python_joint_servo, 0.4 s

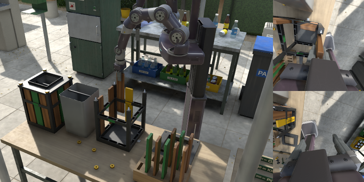R joints 22 6 22 130 0 22 -22, 302 -285 617, 0 0 -100, 0 -100 0, 94. L joints -24 45 45 71 0 20 -2, 423 26 411, 0 0 -100, -45 -90 0, 20. Torso joints 974. Base. Camera 347 1718 1323, -2 -86 -51, -100 1 2
right.servo_j([0.377, 0.108, 0.381, 2.261, 0.000, 0.391, -0.377])
right.gripper.move(0.094)
left.servo_j([-0.423, 0.779, 0.777, 1.237, -0.005, 0.348, -0.035])
left.gripper.move(0.020)
torso.move(0.974)
base.move(0.000, 0.000, 0.000)

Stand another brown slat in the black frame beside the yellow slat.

right.servo_j([0.378, 0.108, 0.381, 2.262, 0.001, 0.391, -0.378])
left.servo_j([-0.423, 0.995, 0.758, 1.091, -0.007, 0.299, -0.041])
left.gripper.move(0.000)
